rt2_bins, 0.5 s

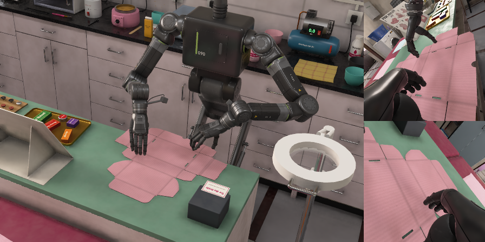R 508 -98 841, -5 -1 -100, 88 47 -5, 88, tips 15 -4 124, 21 99 126, 4 98 125, -12 98 122, -28 98 105. L 415 134 861, 7 -15 -99, -54 82 -16, 73, tips 15 -3 124, 21 -91 126, 4 -91 125, -12 -92 122, -27 -91 109. Camera 1910 685 2005, -77 -34 -54, -43 90 5

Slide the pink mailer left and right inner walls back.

0 116 99 128 125 131 85 3 128 125 128 128 131 128 128 132 128 128 131 128 128 131 127 151 146 123 142 143 197 26 128 132 128 128 126 128 128 125 128 128 125 128 128 125 127
